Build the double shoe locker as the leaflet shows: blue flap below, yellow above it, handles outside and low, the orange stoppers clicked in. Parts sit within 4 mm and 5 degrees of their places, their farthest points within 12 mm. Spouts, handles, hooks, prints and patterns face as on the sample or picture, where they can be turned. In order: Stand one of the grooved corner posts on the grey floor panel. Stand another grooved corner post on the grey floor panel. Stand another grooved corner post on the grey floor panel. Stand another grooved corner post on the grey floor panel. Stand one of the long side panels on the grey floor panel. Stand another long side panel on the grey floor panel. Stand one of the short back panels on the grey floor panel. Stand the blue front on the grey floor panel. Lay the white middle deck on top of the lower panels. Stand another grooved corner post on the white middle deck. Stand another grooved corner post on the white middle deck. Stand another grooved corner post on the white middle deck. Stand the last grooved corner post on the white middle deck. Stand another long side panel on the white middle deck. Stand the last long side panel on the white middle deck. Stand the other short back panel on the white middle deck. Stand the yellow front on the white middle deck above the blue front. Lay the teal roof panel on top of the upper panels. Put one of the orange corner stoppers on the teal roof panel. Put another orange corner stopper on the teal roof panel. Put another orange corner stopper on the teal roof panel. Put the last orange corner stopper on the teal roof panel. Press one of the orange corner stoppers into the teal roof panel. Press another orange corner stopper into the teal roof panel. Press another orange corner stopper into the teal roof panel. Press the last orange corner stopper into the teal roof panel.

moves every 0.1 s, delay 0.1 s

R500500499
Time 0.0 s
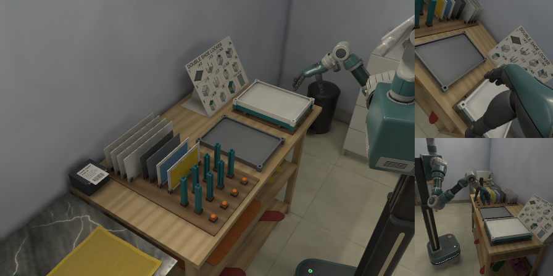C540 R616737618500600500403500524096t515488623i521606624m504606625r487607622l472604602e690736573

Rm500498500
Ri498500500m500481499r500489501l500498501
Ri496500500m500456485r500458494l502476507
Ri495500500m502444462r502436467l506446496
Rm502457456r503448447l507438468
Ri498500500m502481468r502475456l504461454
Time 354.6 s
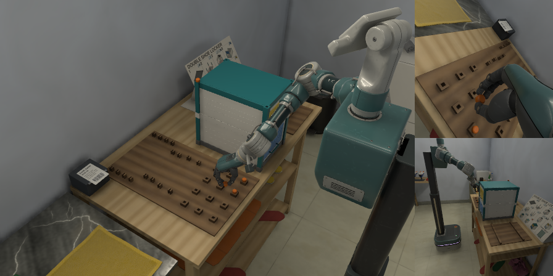C540 R519767507500600499401500515012t516533624i524560625m507561625r490540559l479540553e598685556

R512450514e522465513
R515452519t500507498r500502499l500501499e530466512
R519456523e537468510
R522460527e543470507
R524464529
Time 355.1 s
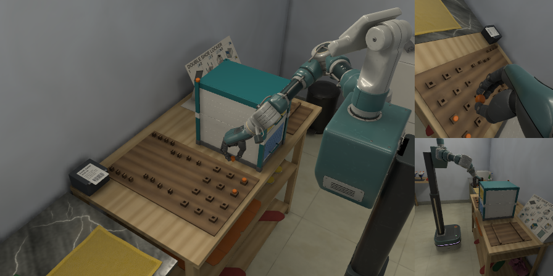C540 R526743516500600500401500515012t515533624i524560625m507561625r490542557l478541552e610668563

R525465531
R525466531
R525466532
R525466531
R525466532
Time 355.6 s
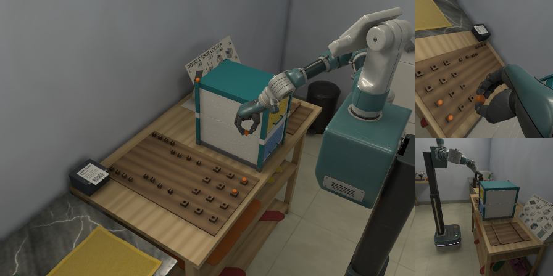C540 R539725534500600500401500515012t515533624i524560625m507561625r490543557l478541552e636658562

R526467532
R526467532
R526467532
R525469531
R522481527
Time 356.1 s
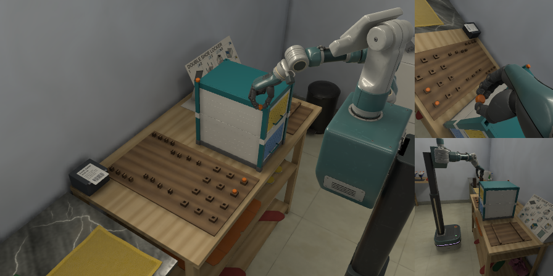C540 R552708551499600500401499515012t515533624i524560625m507561625r490543557l478541552e658657555

R517500521
R510515512
R504517504
R501512499500500500500
hold
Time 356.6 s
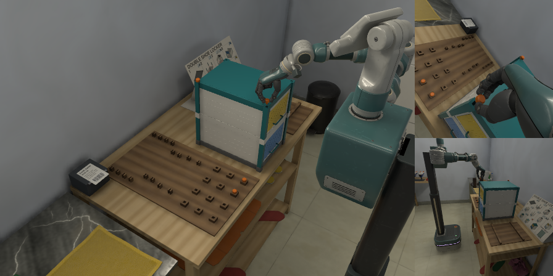C540 R558710560500600500401500515012t515533624i524560625m507561625r490543557l478541552e665659551

hold
hold
hold
R501501499501500501500i500497499m499496498
R502503500501501503500
R503506500502501503500
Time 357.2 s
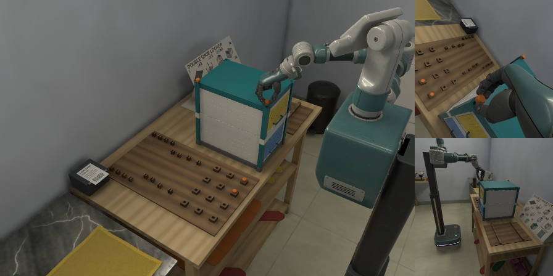C540 R559711560499600501401499515012t515533624i524560625m506560625r490543557l478541552e665659550

R503507500502501503500t500505499i499498500m500497499
R502509499t500504499m500498499r500499501l501499501
R501509499r500499502
R500506498t500505499l500499502
Ri500498499
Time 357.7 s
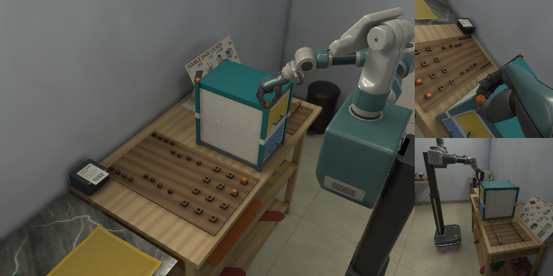C540 R559715560495600502401495516013t515533624i524560626m506561625r490542558l479541553e668660549

hold
Rt500506498m500497499
Rt500505499m500498500
Rt500501500i500499500m500499500
Rt500499500i500501500m500501500
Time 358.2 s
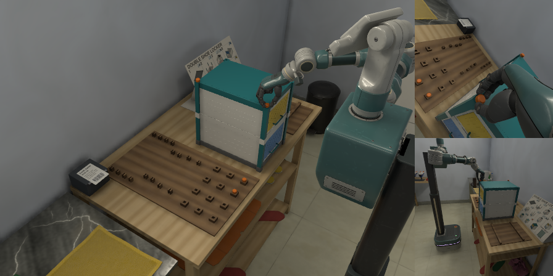C540 R559715560495600502401495516013t515533624i524561625m506561625r490542559l478540554e668660549

Rt500498500
Rt500498500i500503500m500502500
Rt500497500i500503500m500503500
Rt500495500i500508500m500506500r500500501l500500501
Rt500494500i500508500m500509500r500499503l501499502
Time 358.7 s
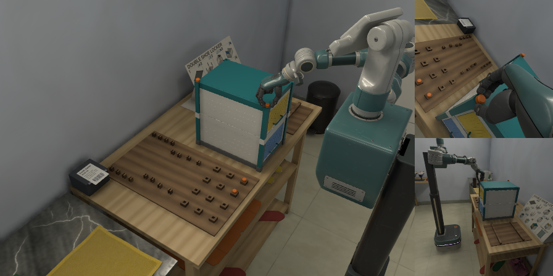C540 R559715560495600502401495516018t515530624i524563625m506563625r490542559l478540554e668660549

Ri500505500m500509500r500499505l501498503
Rm500507500r500499505l501499503
R500498499m501504500r500499503l500499502
R500489498m500499500r500500502l500500502
R499478497m500497500
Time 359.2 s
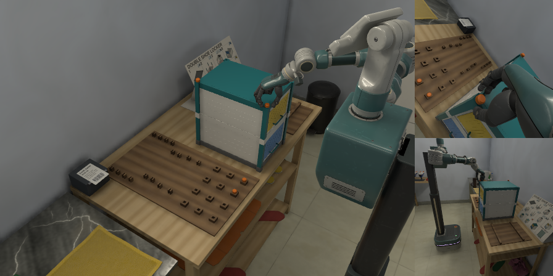C540 R559715561495600502401495516032t515525624i524569625m506573625r490540565l479539558e668660549

R494469491
R488470483l500501501
R480491473499499499500
R474516466499499498500l500500501
R471531463e466494517
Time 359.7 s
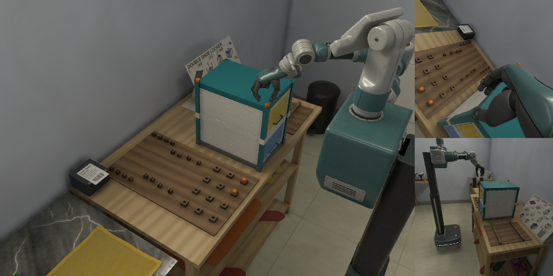C540 R554706553496600502401496515030t515524624i524569625m506570625r490540566l478539559e664658551

R471534463500500499500
R472534463499500499500
R473535463
R474537465500500499500
R476540469500500499500e449505510
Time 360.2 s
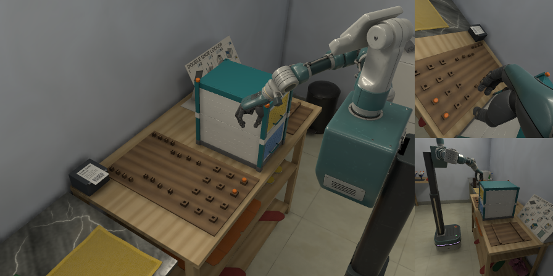C540 R539724534499600500401499515030t515524624i524569625m506570625r490540566l478539560e642658561

R480545474e454509506
R484548479e463517503
R490552484e471528499
R494554489500500500500e477530497
R497556494e483532495
